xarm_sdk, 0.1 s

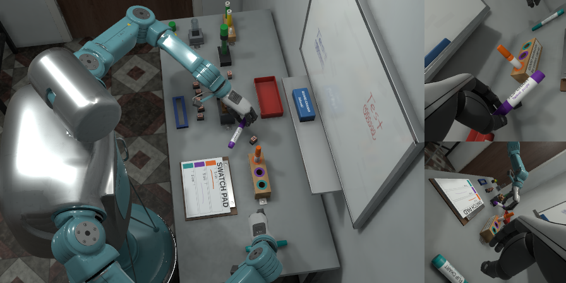R 534 -181 108, 26 18 -95, -4 98 18, 30, tips 15 24 125, 21 70 126, 4 69 126. L 546 215 78, 19 -3 -98, -79 59 -17, 12, tips 15 -33 124, 21 -61 125, 4 -60 126. Base. Camera 375 -581 1326, 4 51 -86, 99 -12 -3
right.set_servo_cartesian([534.2, -180.7, 108.4, 169.5, 15.4, 179.2])
right.set_gripper_position(267)
right.move_thumb(14.9, 24.3, 124.8)
right.move_index(21.3, 69.7, 125.7)
right.move_middle(4.4, 69.3, 125.6)
left.set_servo_cartesian([545.7, 214.7, 78.3, -169.9, 5.1, -125.8])
left.set_gripper_position(109)
left.move_thumb(15.1, -32.9, 124.4)
left.move_index(20.6, -60.5, 124.8)
left.move_middle(3.6, -59.9, 125.7)
base.move(0.0, 0.0, 0.0)

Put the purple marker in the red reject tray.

right.set_servo_cartesian([553.6, -197.9, 106.5, 168.5, 16.0, 179.0])
right.move_thumb(14.8, 24.5, 124.8)
right.move_middle(4.5, 69.1, 125.6)
left.set_servo_cartesian([570.6, 251.4, 77.4, -167.6, 5.1, -116.6])
left.set_gripper_position(3)
left.move_thumb(16.2, -48.1, 118.8)
left.move_index(20.3, -51.4, 121.6)
left.move_middle(4.0, -53.7, 123.4)
